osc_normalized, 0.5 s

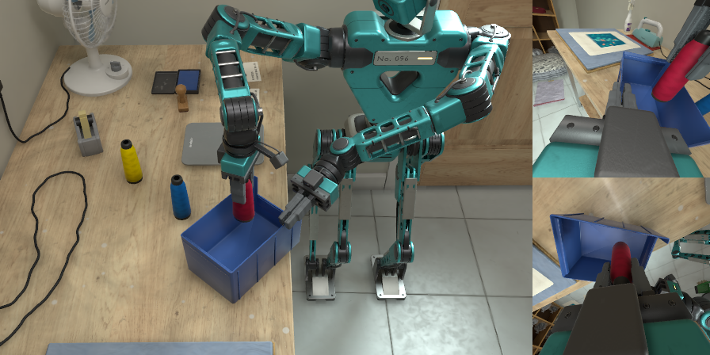R 495 -403 188, 0 0 -100, -94 34 0, 35. L 531 -309 131, 72 -65 -24, -66 -75 0, 7. Camera 1315 -357 1075, -69 0 -72, 1 100 0

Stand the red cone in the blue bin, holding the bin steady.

[0.024, 0.010, -0.516, -0.003, 0.006, -0.006, 0.44, 0.000, 0.000, 0.000, 0.000, 0.000, 0.000, 1.00]
